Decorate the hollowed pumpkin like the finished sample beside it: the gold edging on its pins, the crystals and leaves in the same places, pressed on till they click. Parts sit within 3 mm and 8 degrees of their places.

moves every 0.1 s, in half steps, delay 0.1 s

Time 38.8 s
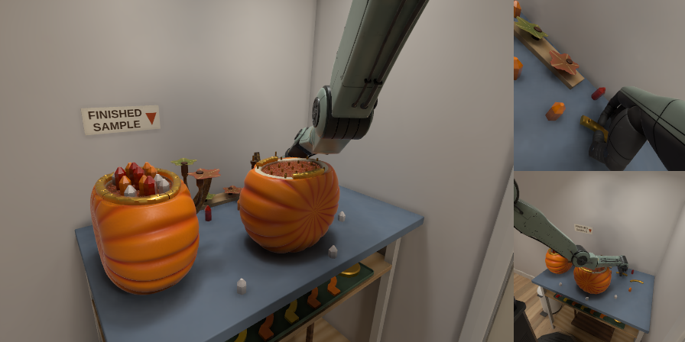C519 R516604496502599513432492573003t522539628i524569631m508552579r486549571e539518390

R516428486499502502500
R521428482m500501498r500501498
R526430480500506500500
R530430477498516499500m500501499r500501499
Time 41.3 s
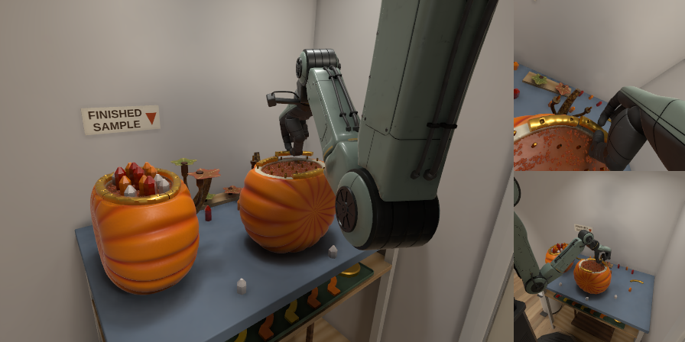C519 R523552440509599510481492598003t523539628i524569631m508554576r486551568e539541332

R502502501498504495500
R501504503
R500508500
R500510500
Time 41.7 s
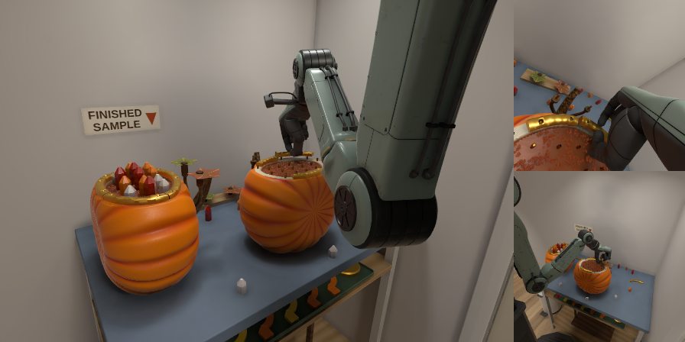C519 R524553441512599509483493598003t523539628i524569631m508554576r486551568e538541333

R500510500
R500510500
R500508500
R500504500
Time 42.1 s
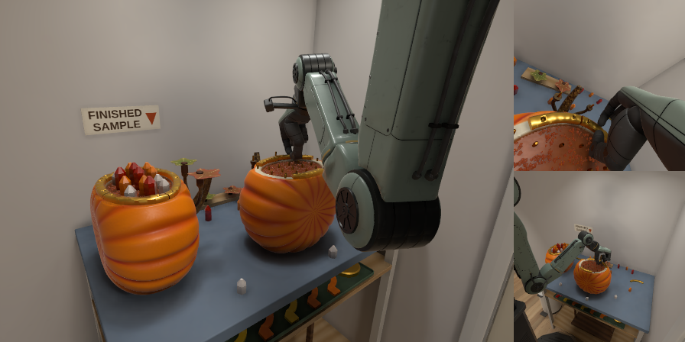C519 R524555440512599509483493598003t523539628i524569631m508554576r486551568e538541332

R500502500
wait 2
Rt500504499i501496498
Rt500499500i500499500
Ri500501500
Rt500499500
Rt500499500i500502500
Rt500498500
Rt500495501i499505500
Rt500496500i499504500
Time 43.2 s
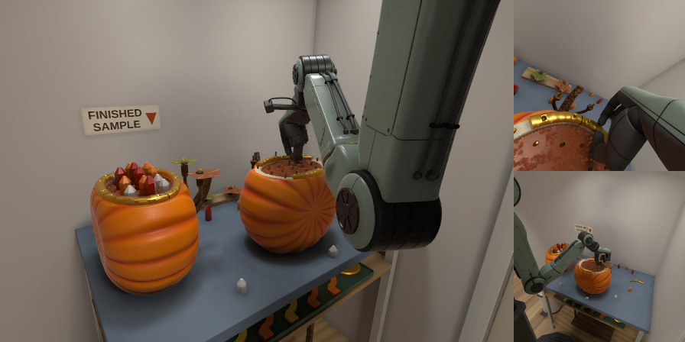C519 R524556440512599509483493598006t522537628i524571631m508554576r486551568e539541331

Rt500499500i499505500m500499505r500498504
Rt500502500m500498508r500497507
R494488499500498500500t500503500m500499510r500498509
R480466499499492502500m500500508r500499507
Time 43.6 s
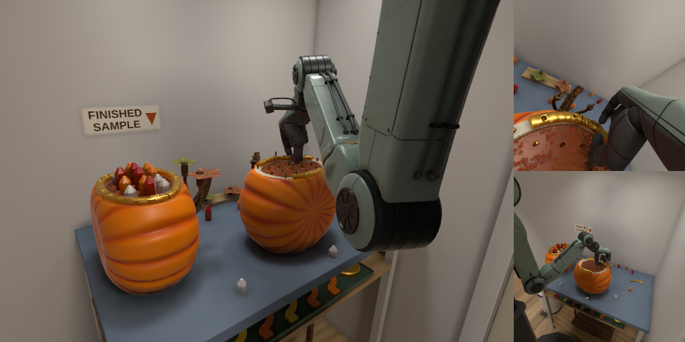C519 R524556440512599509483493598012t522534628i523576631m508553578r486550570e539541331

R453462496500484504500m500501505r500500505
R420474494499474506500m500500503
R395492495496464507500
R384504494495456509500r500500501
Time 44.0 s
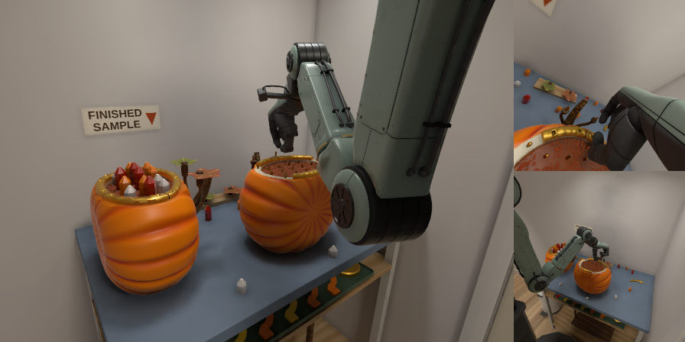C519 R513549440508599510471492595010t522536628i523577631m508552588r486548579e537541336

R381514495494450511500
R384524494494448512500
R385534496494446512500
R386544497491444513500
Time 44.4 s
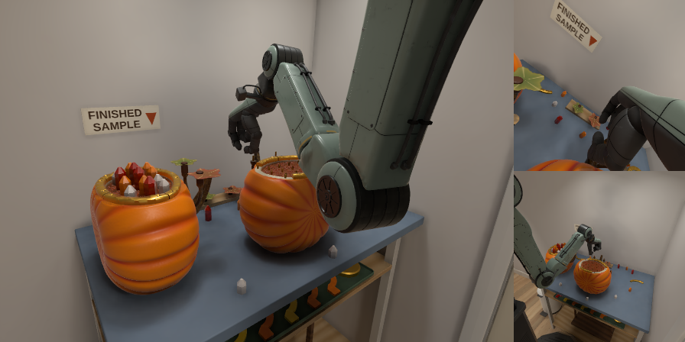C519 R487552438499600507440494579009t522536628i523577631m508552589r486548580e534540342

R392550500489444512500
R400552502488446510500
R407552501489450508500
R416550501489458508500
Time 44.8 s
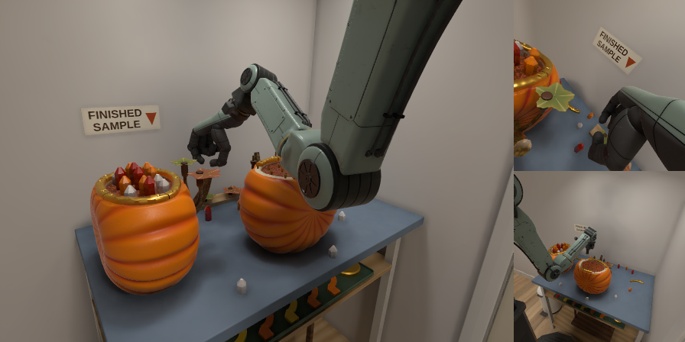C519 R463563437491600497413494548009t522536628i523577631m508552589r486548580e528537354

R423548501492462507500
R429546502493466505500
R434542502494472503500
R436540503494474503500
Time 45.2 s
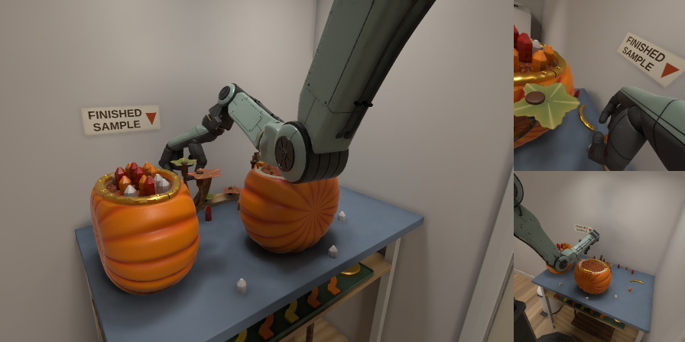C519 R446573437490599487402493521009t522536628i523577631m508552589r486548580e519530367

R439538500494476503500
R447534502496482503500
R452532502497486501500
R454530501497488501500
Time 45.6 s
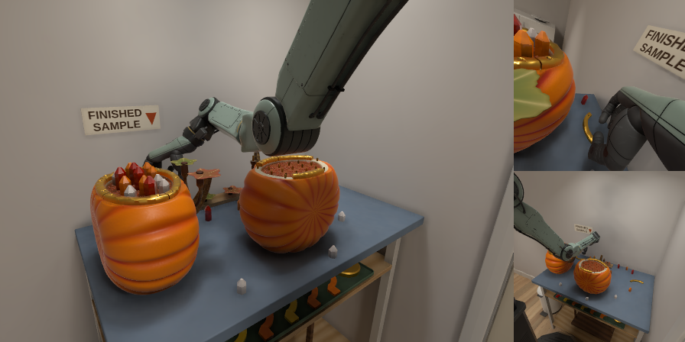C519 R432581437492598480400492503009t522536628i523577631m508552589r486548580e510522378

R455526499
R464522499
hold
R496500500502500501500
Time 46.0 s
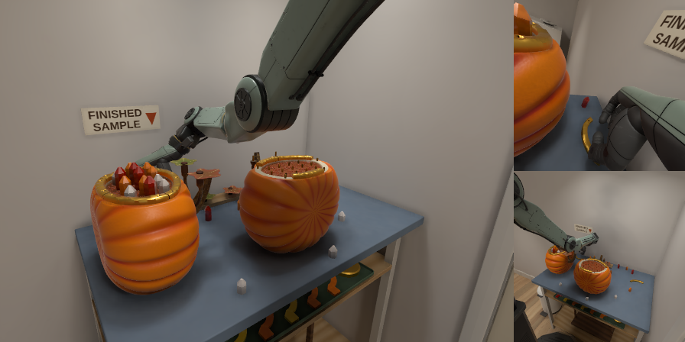C519 R423587437493597478400492498009t522536628i523577631m508552589r486548580e502514385

hold
hold
R502504501
R500516500e501516498
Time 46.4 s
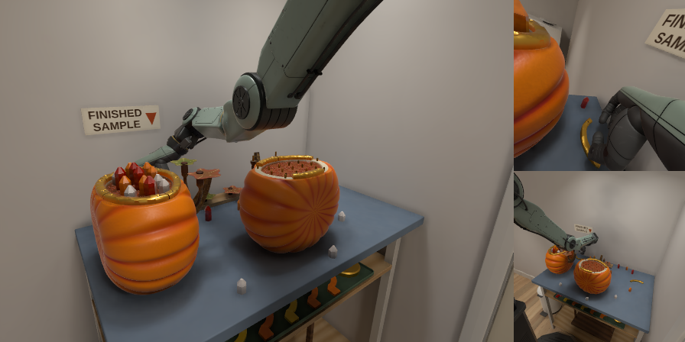C519 R422587437493597479400492498009t522536628i523577631m508552589r486548580e502514385

R500530500e501532498
R501538498e501542498
R500534500e500538500
R500522500e500526500
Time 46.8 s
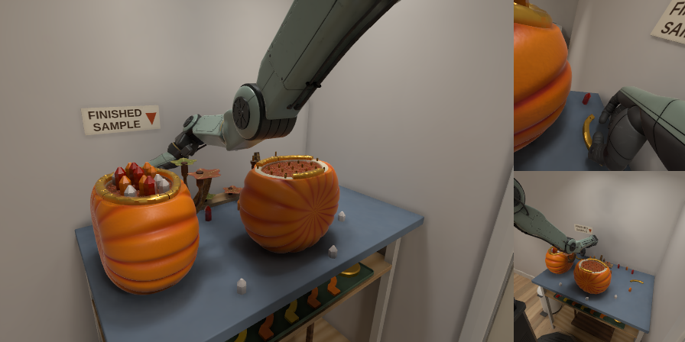C519 R422593437493597479400492498009t522536628i523577631m508552589r486548580e502519384

hold
R500500500
hold
hold
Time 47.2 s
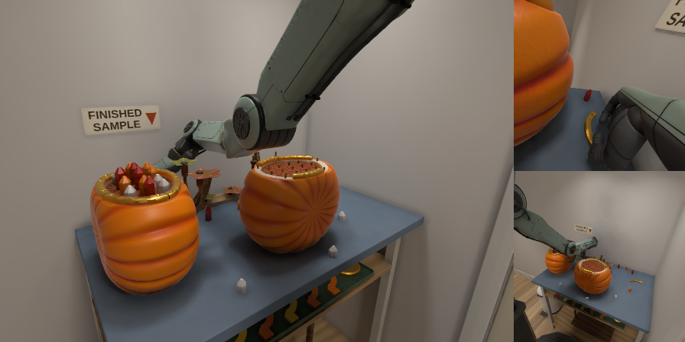C519 R422596437493597479400492498009t522536628i523577631m508552589r486548580e502522384

R500520500t500498500i500501499
R501536498t500495500i500505499
R501538498t500491501i499508499
R500532500t500490501i499510500
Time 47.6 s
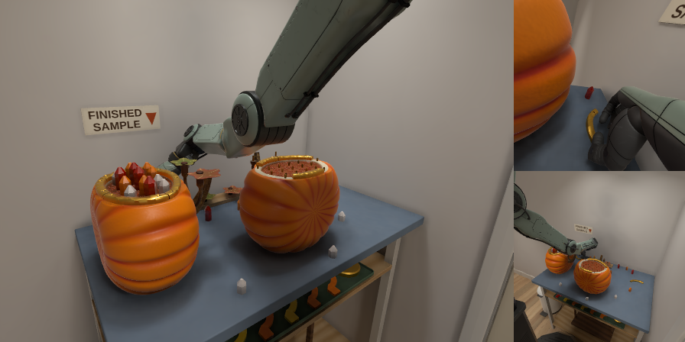C519 R422600436493597479400492498011t522535628i523578630m508552589r486548580e501521386

R500524500t500493500
R500516500
R500508500
R500504500t500499500
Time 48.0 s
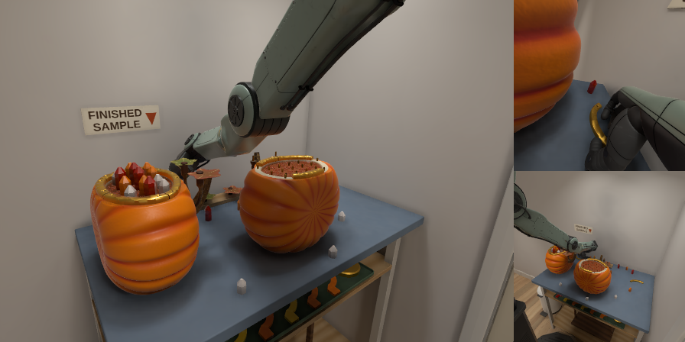C519 R422606436493597479400492498026t522525628i522588630m508552589r486548580e499517389

hold
hold
Rt500503501i500497500
Rt499504501i500495500
hold
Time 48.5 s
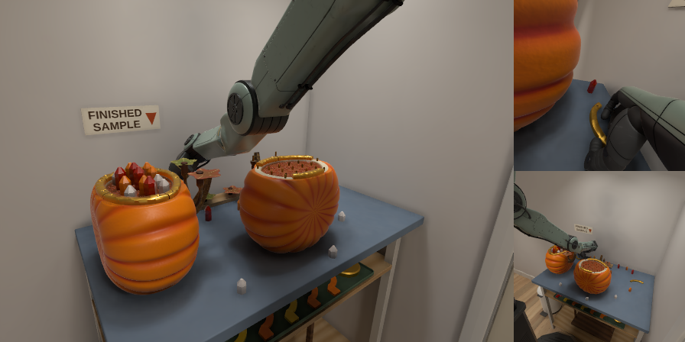C519 R422606437493597479400492498026t523525628i522588630m508552589r486548580e499517389

Rt500504500i501495500
Rt500503500i501495500
Ri501495500
Rt499503500i500495500
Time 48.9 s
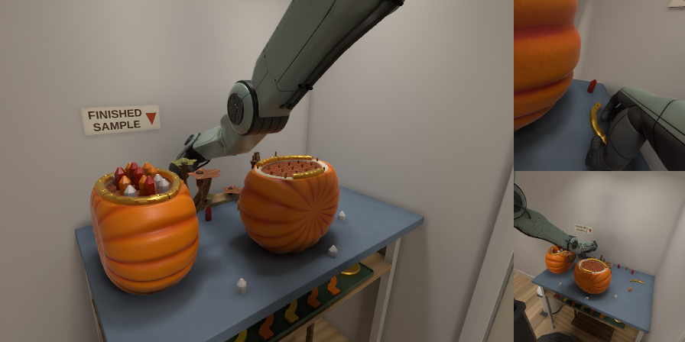C519 R422606437493598479400492498018t523529628i523581630m508552589r486548580e499517389

Ri500495500
Rt499503500i500495500
Rt500504500i501495500
Ri501495500
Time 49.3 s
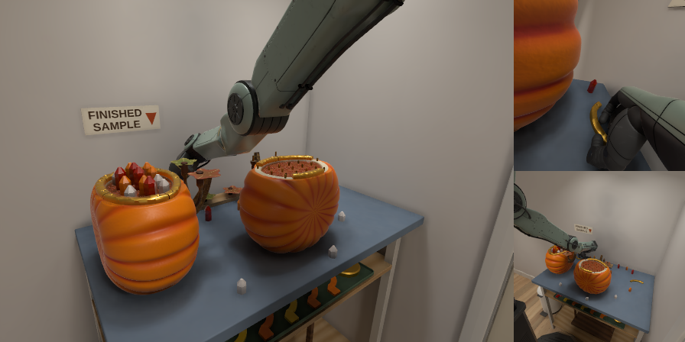C519 R422606437493597479400492498013t522532628i524575630m508552589r486548580e499517389

Rt500504501i501495500
Rt500501500i500499499
Rt500503499i500498498m500500498r500500498
Rt501505498i501496497m500500496r500500496
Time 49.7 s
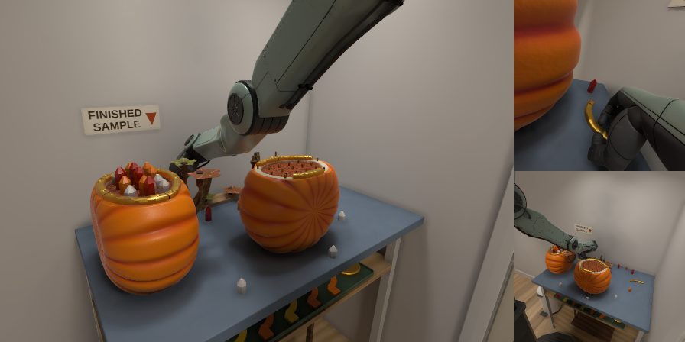C519 R422606437493597479400492498007t522535629i524571631m508552589r486548580e499517389

Rt501505498
Rt501506498i501494498m500500496r500500496
Rt500503499i500496499m500500496r500500497
Rt500501500i500498500m500500496r500500497
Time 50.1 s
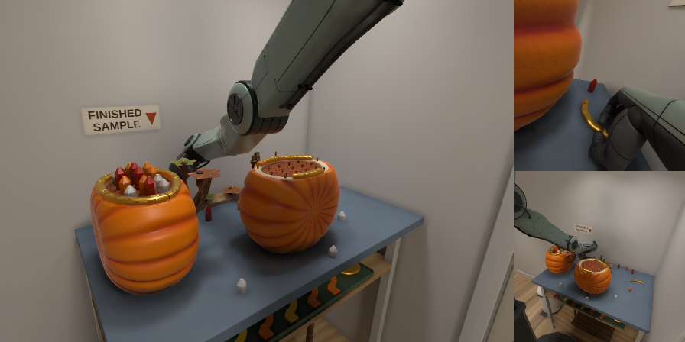C519 R422606436493597479400492498004t523538627i525570629m508552585r486548576e499517389

Rm500500496r500501497
Rr500501497
Rm500501498
Rr500501498
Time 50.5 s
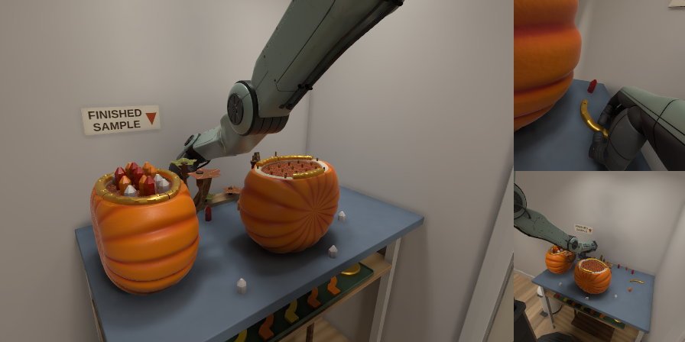C519 R422606436493597479400492498004t522538628i525570630m508552580r486549572e499517389

hold
hold
R502478501
R504456502
R518442505t500503499i500496499
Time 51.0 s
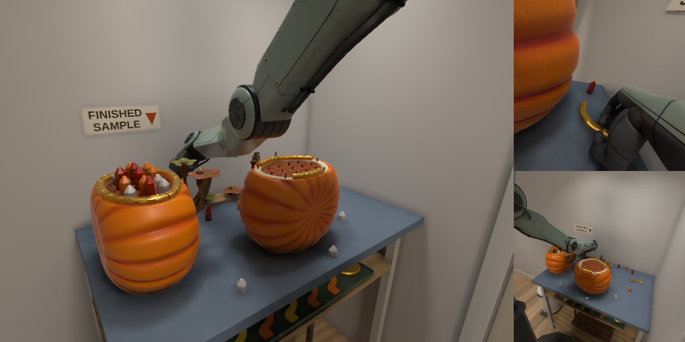C519 R423603437493598479400492498004t522538628i525570630m508553579r486550570e500519388

R538434513t500504499m500501499r500501499
R550434517499502502500t501505499i501495499m500501498
R553444519499514502500t501505498i501495498r500501498
R552454518498524499500t501506498i501494497m500500498
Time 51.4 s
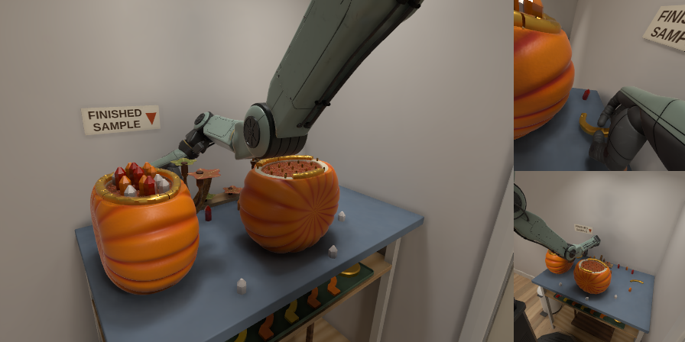C519 R431589440491598480400491500004t522539628i525569631m508554578r486551569e507526382

R546462515498534499500
R538466513498546499500t501508497i501492496
R536472512500552500500
R536472509500556500500
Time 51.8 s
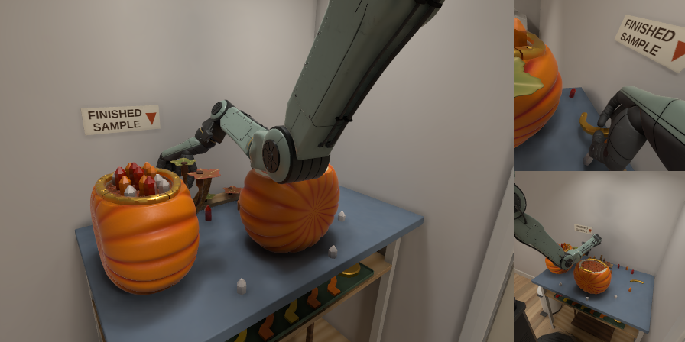C519 R440581443486597483405491529004t523539629i524568631m508554576r486551568e516535374

R536474509500558500500
R533472510501558498500
R533472510501554498500
R531474509501546498500
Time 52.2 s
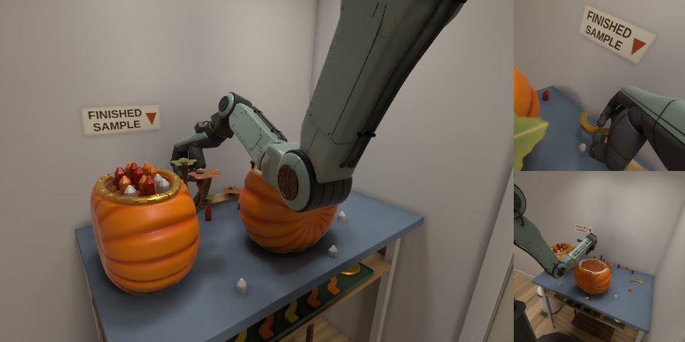C519 R448574446480598490426491567003t523539629i524568631m508554576r486551568e522542361

R531474509500534500500
R530474511500520500500
R524480510501510498500
R511490506
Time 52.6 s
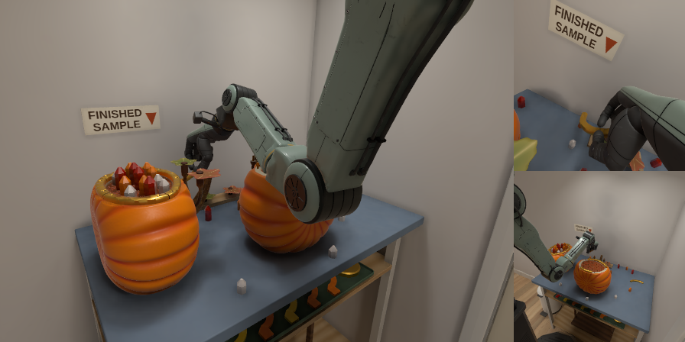C519 R455569448478597495443491582003t523539629i524568631m508554576r486551568e524544356

R504498502
hold
hold
B497500500
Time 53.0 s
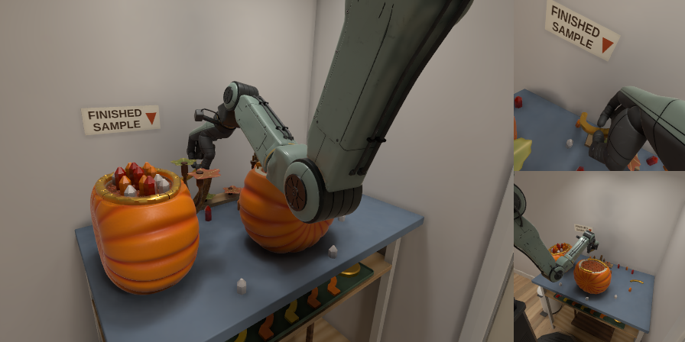C519 R456568448479598496443491582003t523539629i524568631m508554576r486551568e525544356

B486500500
B472500500
B461500500
B457500500
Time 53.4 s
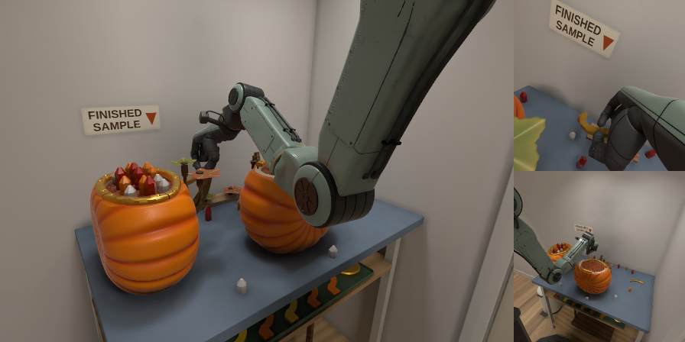C519 R459569445479598495443492582003t523539629i524568631m508554576r486551568e529544352

B461500500
B473500500
B488500500
R493506505
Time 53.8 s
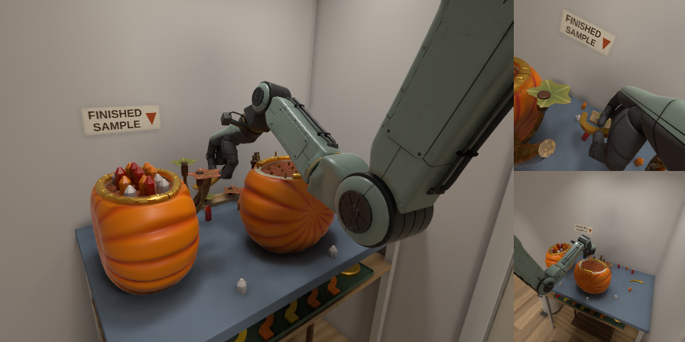C519 R473567432478598496443491582003t523539629i524568631m508554576r486551568e541544341

hold
hold
hold
hold
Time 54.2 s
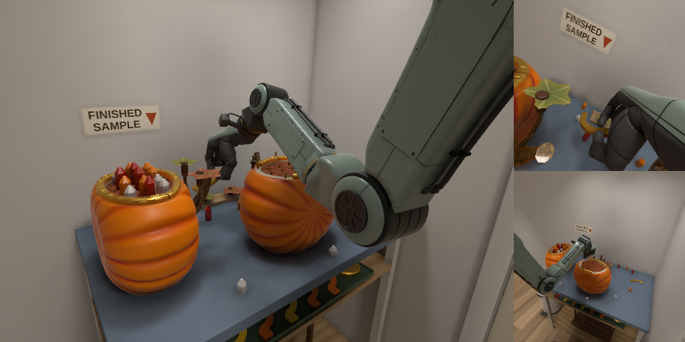C519 R472568433479598496443491582003t523539629i524568631m508554576r486551568e541544341

hold
hold
hold
hold
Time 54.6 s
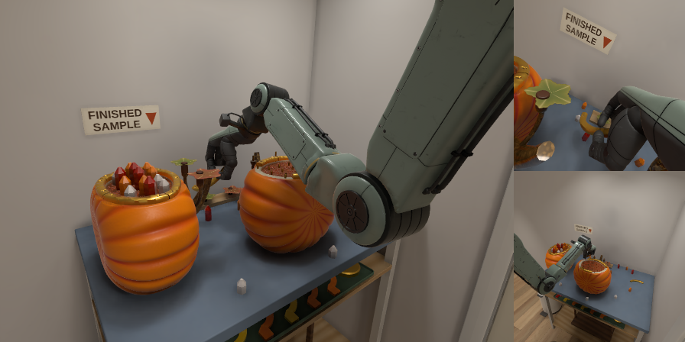C519 R472568433479598496443491582003t523539629i524568631m508554576r486551568e541544341

R510482512
R518464530
R527446548
R535432559
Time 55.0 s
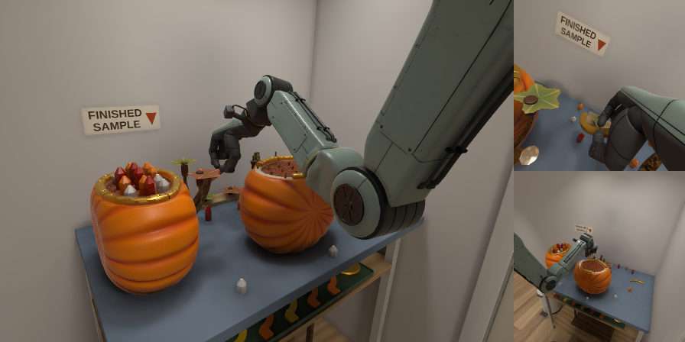C519 R474564436479598496443491582003t523539629i524568631m508554576r486551568e541543344

R550424569500498500500
R562426572
R577438574498498499500
R590456569
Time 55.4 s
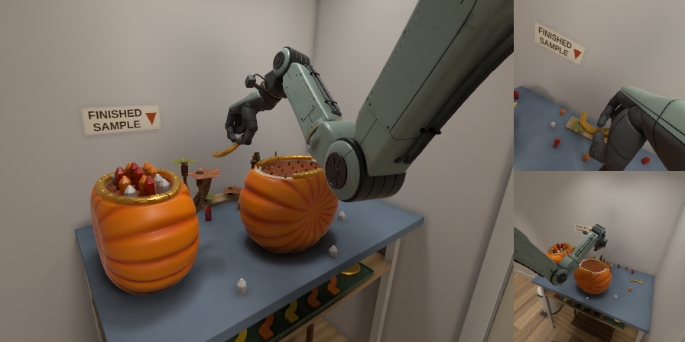C519 R486547452479598496442491581003t523539629i524568631m508554576r486551568e541536359

R603482562
R610506553501498498500
R613526538
R613538529
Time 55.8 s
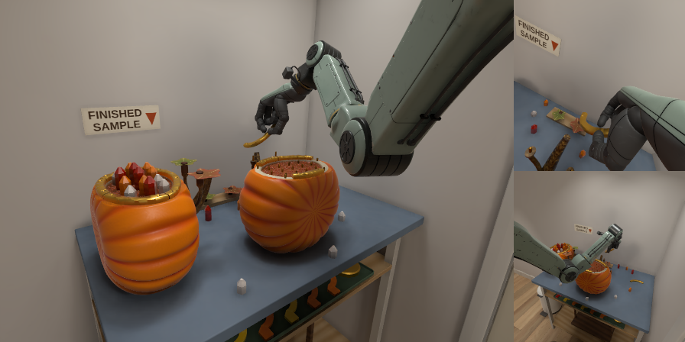C519 R510545465479598495441492580003t523539629i524568631m508554576r486551568e549530370

R612552520
R609560511
R606566503500498500500
R603570497
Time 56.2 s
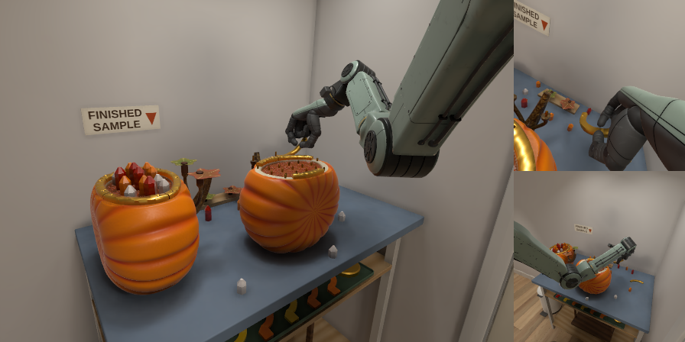C519 R534557469479598494441492580003t523539629i524568631m508554576r486551568e560530370

R599574493
R596576489
R590572488
R582566489
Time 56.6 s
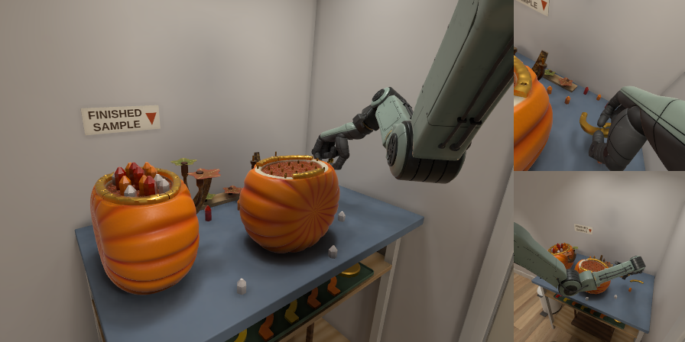C519 R554571468479598494440492580003t523539629i524568631m508554576r486551568e569531367

R572558492
R563548492
R551540493
R539534493
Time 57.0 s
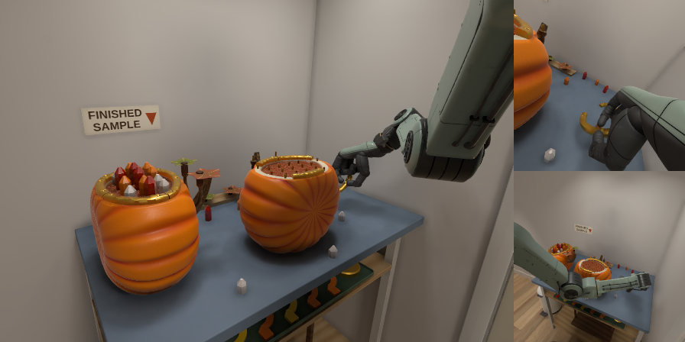C519 R570584466479598494440492580003t523539629i524568631m508554576r486551568e576530367

R520532497
R506530501
R500530500
R500528500
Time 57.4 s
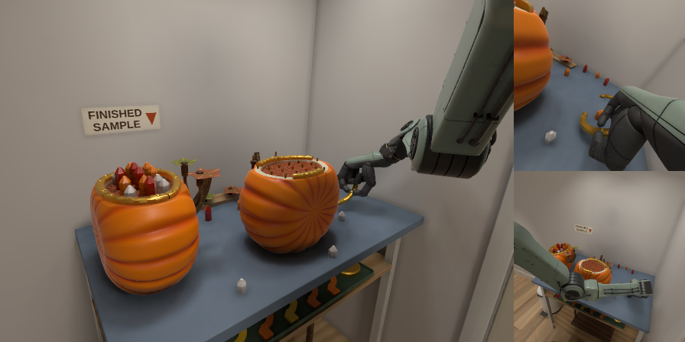C519 R575592465479598494440492580003t523539629i524568631m508554576r486551568e579529368

R498528499
R498526499
R498526499i501494498
R500524500t501505498i501496499
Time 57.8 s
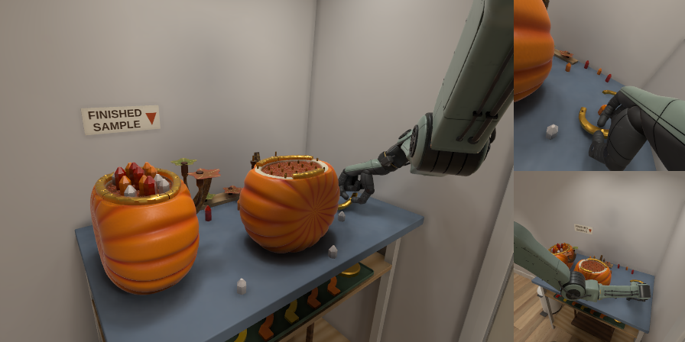C519 R575599465479598494440492580003t523539629i524568631m508554576r486551568e579528369

R500522500i501497499m500500501r500500501
R500520500i501496498
R500516500t500504498m500500502r500499502
R500514500
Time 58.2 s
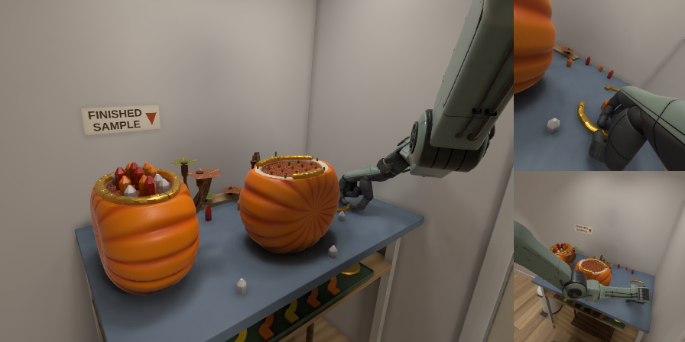C519 R575604465479598494440492580003t523539629i525568632m508554577r486551568e579527370

R500510500
R499510497
R499510497t501505498i501495497
Rt501506498i501494497m500500499r500501499
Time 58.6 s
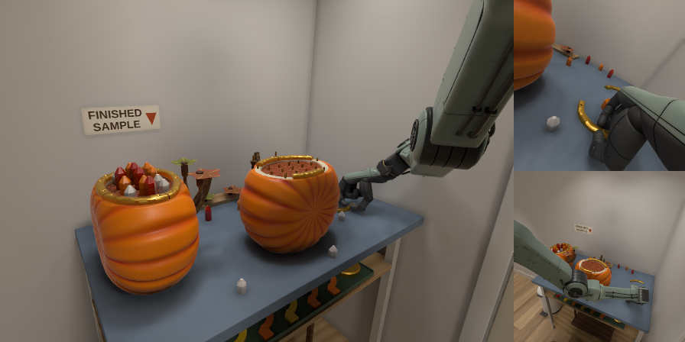C519 R575605465479598495440492580003t523539628i525569631m508554578r486550570e580526371

Ri501493497m500500498r500501498
Rt501507498
Rt501508497i501492496
hold
Rt501506498i501494497
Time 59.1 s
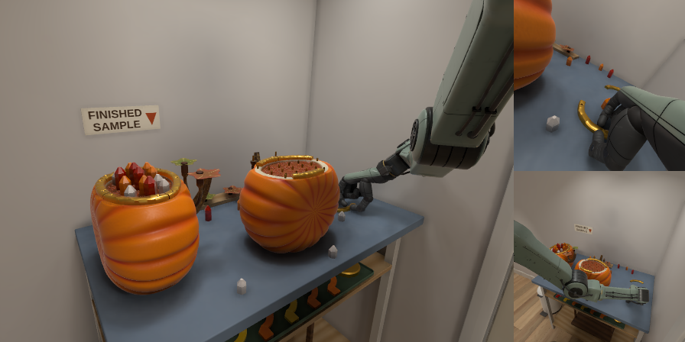C519 R575605465479598495440492580003t523539628i525569631m508554576r486551568e580526371

R499504497t500502499i500498499
R499502497t500499500i500501500
R499500497
R499496497t500498500i500501500
R498480499500508500500i500502500
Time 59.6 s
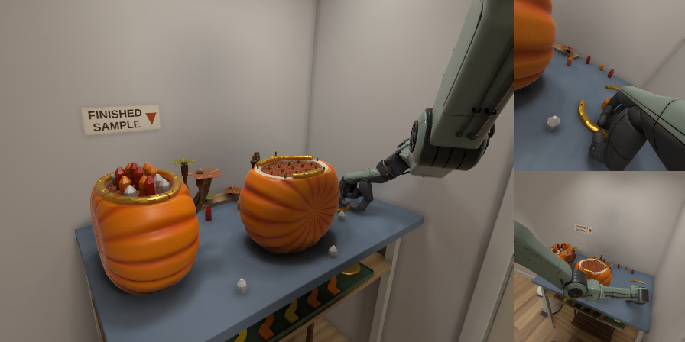C519 R575605465479598494440492580004t523538628i525569631m508554576r486551568e580526371

R500462500500518500500t500496500i500504500m500500502r500499501
R497458496499520502500t500494501i499509500m500499506r500498506
R496468495499516502500t500494501i499509500m500498509r500497508
R496484498t500497501m500499509r500498508
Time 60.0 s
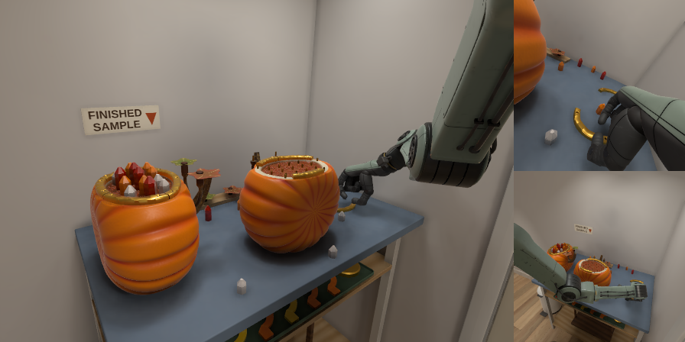C519 R575597465478598497450492586012t523533628i524576631m508553580r486550571e577532365

R500496500t499500500m499500507r500499506
Rt499502500r500500504
Rm500500503
Rt500501500
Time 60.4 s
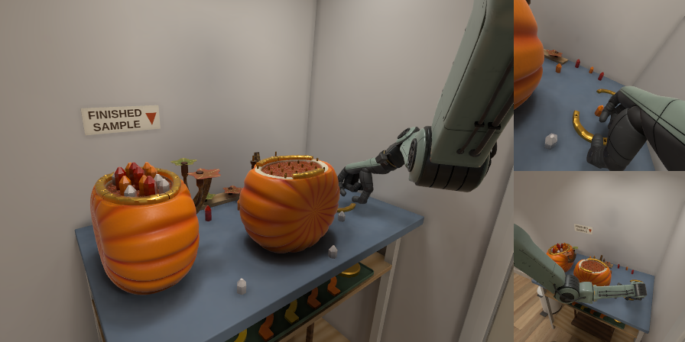C519 R575596465478598497452492587015t522532629i524580631m508552588r486548579e576533363

Rr500500501
hold
hold
R494518495500504500500
R489534490500506500500
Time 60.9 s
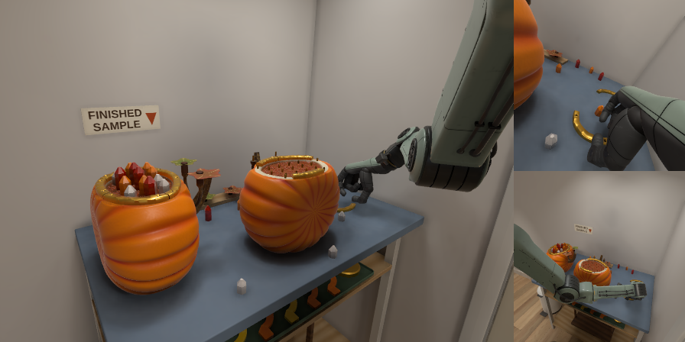C519 R575596465478598497452492587014t522533629i524580631m508552590r486548580e576533363

R490538493
R495534497
R498528499
R500518500
